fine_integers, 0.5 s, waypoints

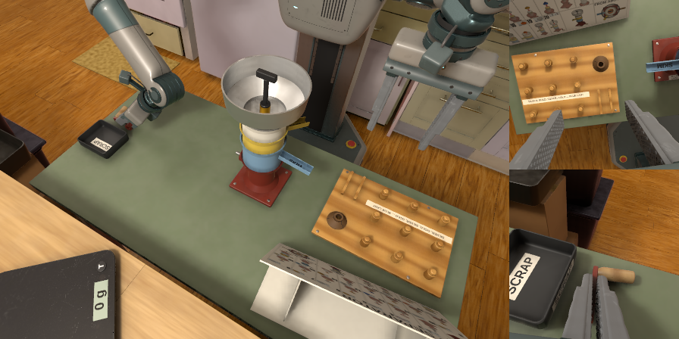R 572 -402 11, 12 -73 -67, -99 -16 0, 6. L 512 310 302, 0 0 -100, 2 -100 0, 80. Base. Camera 970 275 716, -51 -28 -82, -50 87 2
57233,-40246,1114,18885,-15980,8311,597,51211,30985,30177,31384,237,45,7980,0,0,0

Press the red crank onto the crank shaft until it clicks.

57242,-39407,3691,19633,-15579,7688,0,51211,30986,30168,31391,238,37,7980,-1,8,-2
